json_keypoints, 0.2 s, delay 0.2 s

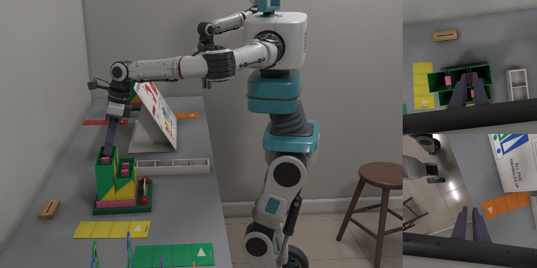R 380 -299 167, 0 0 -100, 98 -21 0, 13. L 500 528 160, 25 8 -97, 32 -95 1, 14. Base. Camera -147 1836 719, 24 -91 -34, -97 -25 -2
{"right": {"points": [380.5, -299.6, 287.3, 364.0, -295.4, 167.4, 396.5, -302.5, 167.3]}, "left": {"points": [469.8, 518.2, 275.4, 505.0, 511.3, 159.6, 494.1, 543.8, 159.4]}, "base": [0.0, 0.0, 0.000]}

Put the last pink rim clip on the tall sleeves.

{"right": {"points": [380.5, -299.6, 287.2, 364.1, -295.5, 167.3, 396.6, -302.6, 167.2]}, "left": {"points": [469.9, 518.1, 283.4, 506.6, 506.5, 167.6, 492.5, 548.4, 167.4]}}
